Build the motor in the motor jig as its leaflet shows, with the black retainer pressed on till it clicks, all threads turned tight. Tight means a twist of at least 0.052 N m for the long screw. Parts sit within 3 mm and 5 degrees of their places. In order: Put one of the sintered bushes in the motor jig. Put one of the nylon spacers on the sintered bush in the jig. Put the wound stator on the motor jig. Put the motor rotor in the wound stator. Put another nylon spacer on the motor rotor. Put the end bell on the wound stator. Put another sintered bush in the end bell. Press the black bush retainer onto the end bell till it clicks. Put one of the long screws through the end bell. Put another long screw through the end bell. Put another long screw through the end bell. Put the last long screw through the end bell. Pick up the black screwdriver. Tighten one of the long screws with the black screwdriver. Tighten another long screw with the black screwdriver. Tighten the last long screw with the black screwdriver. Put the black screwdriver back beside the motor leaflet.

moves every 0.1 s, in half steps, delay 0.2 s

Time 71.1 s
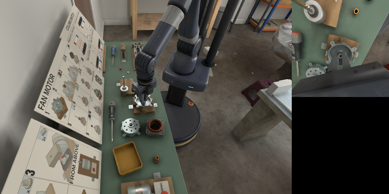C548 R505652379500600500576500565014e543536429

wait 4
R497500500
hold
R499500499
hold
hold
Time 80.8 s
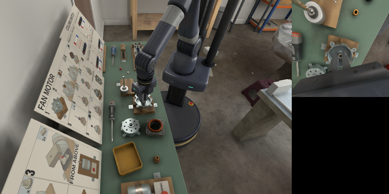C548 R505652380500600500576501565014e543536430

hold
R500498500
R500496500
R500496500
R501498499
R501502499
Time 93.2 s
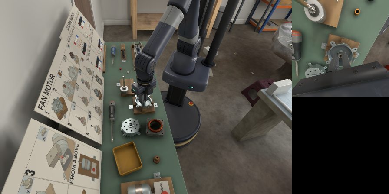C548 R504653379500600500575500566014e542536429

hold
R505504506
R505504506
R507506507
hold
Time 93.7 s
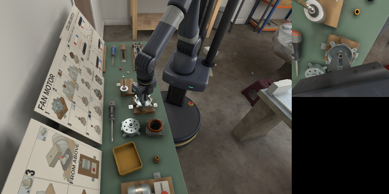C548 R505653380499600499575501566014e543536429

R510504507
hold
R507506504501500499500
R501498501500500500500
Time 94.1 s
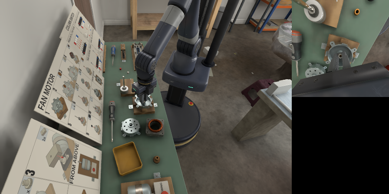C548 R505653380499600499575502566014e543536430

hold
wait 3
R501500501500500500510
hold
hold
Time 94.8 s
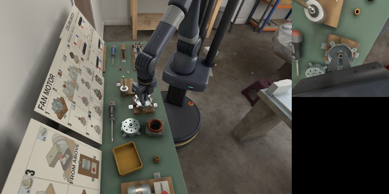C548 R505653380498600499575502566015e543536430

hold
R501494501
R501480501
R503470494500494500540
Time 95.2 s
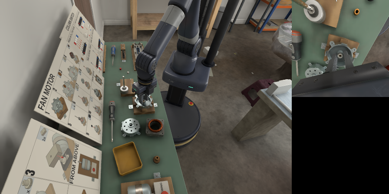C548 R505652380499600499575502566024e543535430

R509472475500482500540
R517480457500472500540
R522490450500466500540
R522494450500464500540
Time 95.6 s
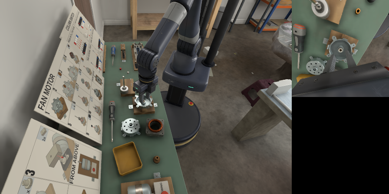C548 R506647376499600499568502573038e545535431

R522494450500464500540
R522494450500466500540
R520496451500466500535
R520496451500464500500
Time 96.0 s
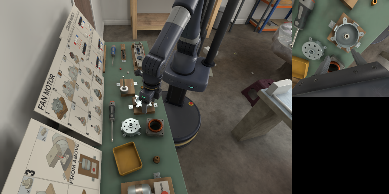C548 R511646364499600499546501589074e546537425

R522494450500464500500
R522496450500466500500
R520504451500468500500
R516514461500472500500
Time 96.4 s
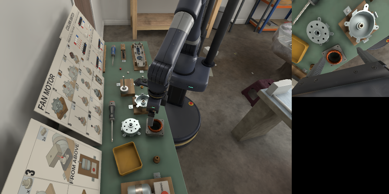C548 R516645353499600499520501598104e547539419

R509520478499484499500
R502520496499496499500
R499514501
R500508500
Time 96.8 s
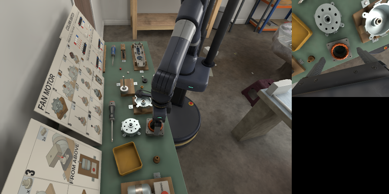C548 R519649346499600499504501600104e547544412

hold
hold
hold
hold
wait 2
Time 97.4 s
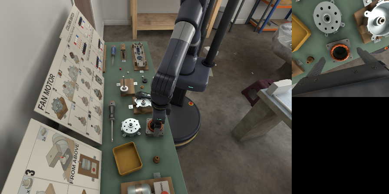C548 R519650346499600499504501600104e547544412

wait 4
R499512501500502500500
R496526501500504500500
R496534501
R499532501
R501518501
hold
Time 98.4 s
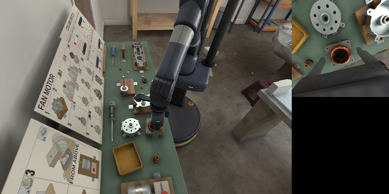C548 R518656345499600499506501600104e545547409

hold
R500498503500500500460
R500500503500500500460
R499500501500500500460
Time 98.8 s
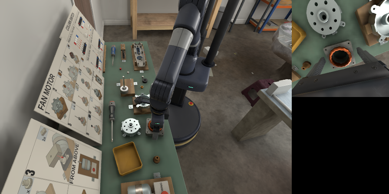C548 R519657345499600499506501600104e545547408

R499498501500500500460
R500498503500500500460
R500498503500500500490
R500498503500500500490
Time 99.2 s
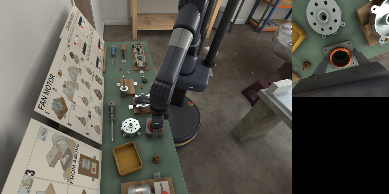C548 R518657345499600499506501600080e545547408

R500498503500500500490
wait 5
R500484500
R501466501
R501440501
R500418506
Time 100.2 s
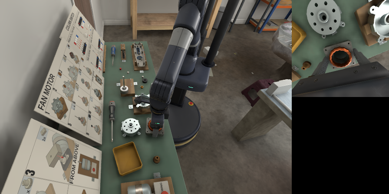C548 R518655345499600500506500600080e546546410

R494410517499498501500
R488416534500494500500
R477440560500490500500
R467466580500486500500
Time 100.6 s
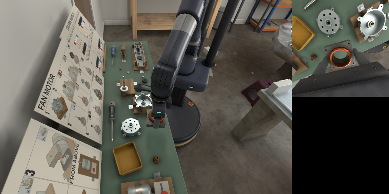C548 R518640348499600499505501600080e548541416

R464488594500484500500
R463504595501484499500
R467514588501486499500
R472516575501488501500
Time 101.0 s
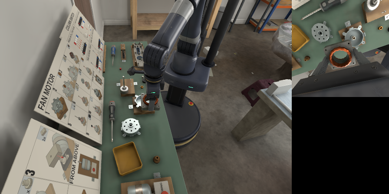C548 R510635368500600499492501600080e549534431

R483520549501492501500
R491524522
R496518507500498500500
R500510503
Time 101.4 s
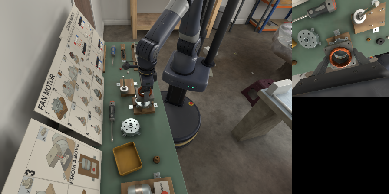C548 R505639379499600500486500599080e548532436

R501504501
R501502501
R500500500
hold
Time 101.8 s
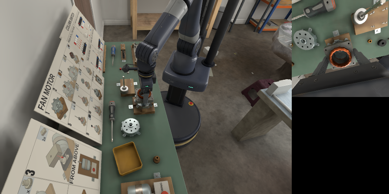C548 R505643379499600500485500599080e547533434

R500496500
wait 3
R497500500500502500500
R497502500
hold
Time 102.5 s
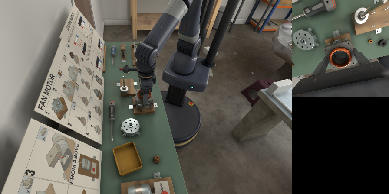C548 R505643379499600500486500599080e546533434

R501500501
R501504501
R500506503
R500506503
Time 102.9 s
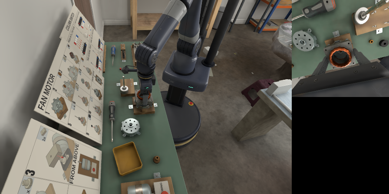C548 R505644379499600500486500599080e546534433

R500506500
R500506500
R501506501
R500506503
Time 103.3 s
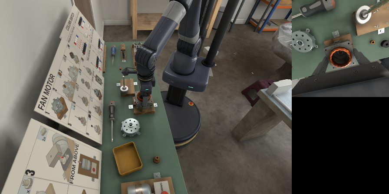C548 R505647379499600500486500599080e545534432

R501508501
R501504501
hold
R500496500
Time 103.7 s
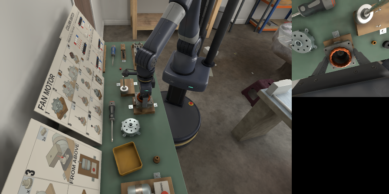C548 R505648379499600499486501599080e544535431

hold
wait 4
R501500501500500500516
hold
hold
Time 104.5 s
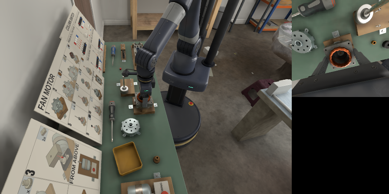C548 R505648379499600500486500599080e544535431

hold
R499494501
R499480501
R498462504500500500460
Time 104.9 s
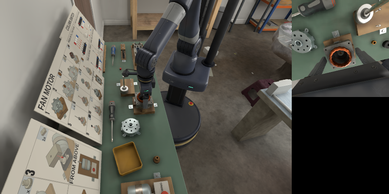C548 R505648379499600500486500599096e544535431

R491440511500500500460
R475428520500500500460
R452436539501500499460
R433448554501500499460
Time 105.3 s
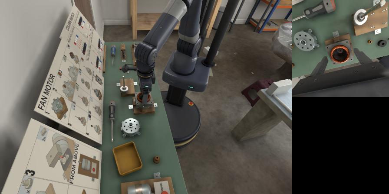C548 R504640380499600500486500599082e547533435

R424454562500500500465
R429462561500500500500
R436472554
R448486543
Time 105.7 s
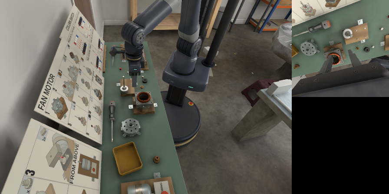C548 R490628391500600500486500599046e546531442

R471506524
R493520507
R500516500
R500508500
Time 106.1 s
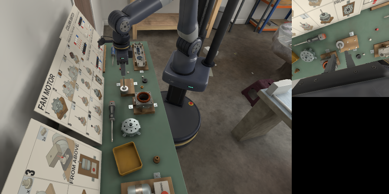C548 R479626400500600500486500599029e542532444

hold
hold
hold
hold
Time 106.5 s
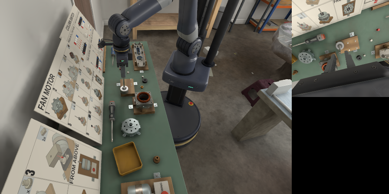C548 R479627400500600500486500599029e542532444

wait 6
R500512500
R500526497
R501540499
R503548500
R501544501
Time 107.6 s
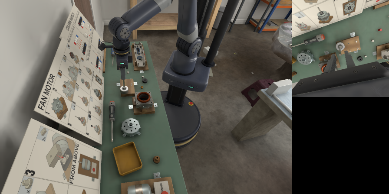C548 R479631399500600500486500599029e541532443

R500534500
R500520500
hold
hold
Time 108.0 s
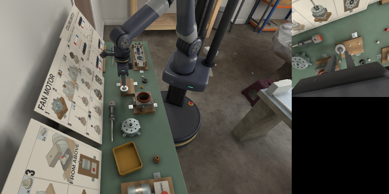C548 R479640399500600500486500599029e537534440

R501498501500502500470
hold
hold
hold
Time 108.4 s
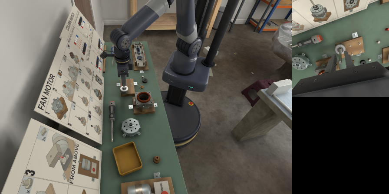C548 R479641399500600500487500599022e537534440

hold
hold
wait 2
R499484501
R499468501
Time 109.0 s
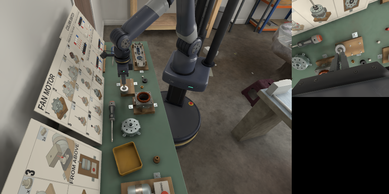C548 R479641399500600500487500599007e537534440

R500446500
R503430500
R509420497
R517420489
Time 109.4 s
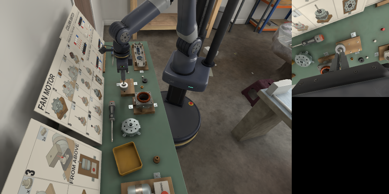C548 R479632399500600500487500599007e539533442

R536434472
R555452457
R570480449
R576498443
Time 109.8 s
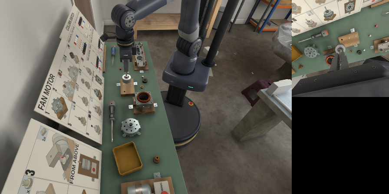C548 R487616393500600500487500599007e548530445

R573512446
R564516451
R542526469499500499500
R520534487
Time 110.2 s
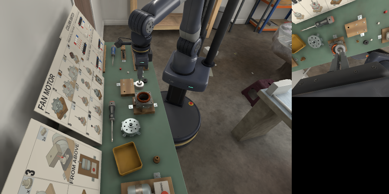C548 R503618381499600500487500599007e553529443

R504534496
R500528500
R500518503
R500512503
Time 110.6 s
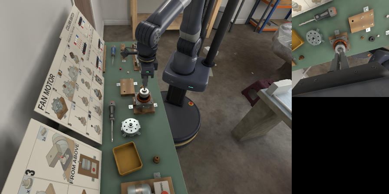C548 R505625379500600500487500599007e552530441

R500508500
R500504500
R501502501
R500500503
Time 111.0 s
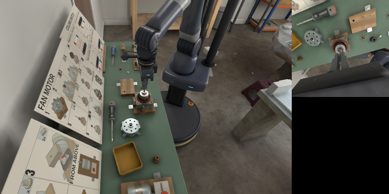C548 R505627379500600500487500599007e551530440

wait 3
R500498500
R497498500
R497500500
hold
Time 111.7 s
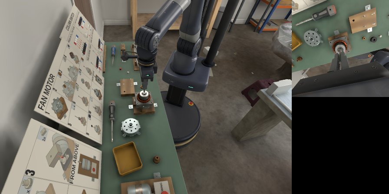C548 R505628379500600500487500599007e551531440

R501502501
R501506501
R501508501
R499508501
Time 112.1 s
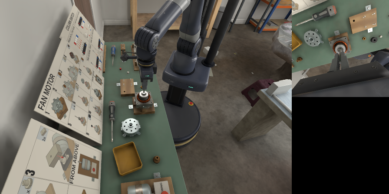C548 R505628379500600500487500599007e551531439

R499508501
R501510501
R501510501
R501508501
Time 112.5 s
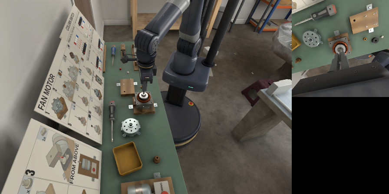C548 R505631379500600500487500599007e550531438

R499508501
R499508501
R501508501
R501508501
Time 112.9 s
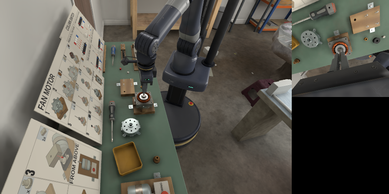C548 R505634379500600500487500599007e549532437

hold
hold
R499502501500500500518
R499500501
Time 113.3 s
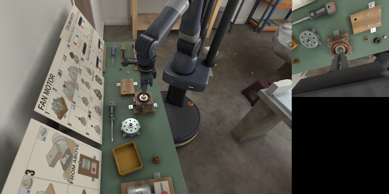C548 R505635379500600500487500599007e549532437

hold
R501496501
R501484501
R500466500
